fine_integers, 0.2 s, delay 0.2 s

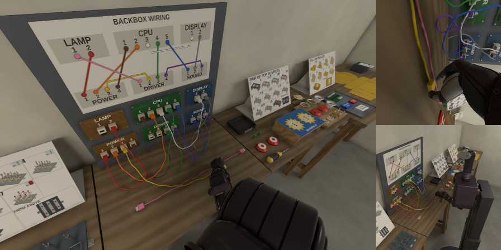R 263 -493 881, -20 -67 -71, 94 -34 5, 17, tips 13 19 104, 13 60 105, 5 37 62, -8 34 55, -18 33 50. Base. Head -47 43. Camera 106 -63 1578, 49 -54 -68, -74 -68 0
26347,-49300,88138,20879,14398,-8099,1727,1299,1876,10407,1300,6046,10543,546,3680,6207,-822,3387,5521,-1799,3305,5001,0,0,0,-8277,7515

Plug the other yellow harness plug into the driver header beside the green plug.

26225,-49349,87184,20882,14405,-8099,1686,1288,1887,10407,1304,6049,10539,545,3686,6223,-824,3388,5521,-1781,3306,5013,-6,1,0,-8303,7515
